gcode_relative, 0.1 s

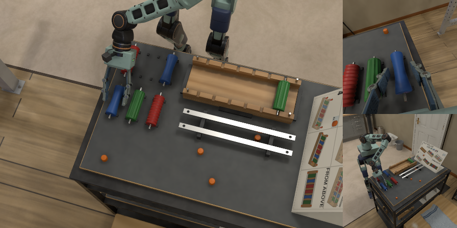R 659 -58 50, 71 8 -70, 11 -99 0, 60. Camera 1131 452 1485, -32 -19 -93, -39 92 -6

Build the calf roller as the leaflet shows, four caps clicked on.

G91 G1 X0.5 Y0.0 Z-0.1 A0.0 B0.0 C0.0 S20.2
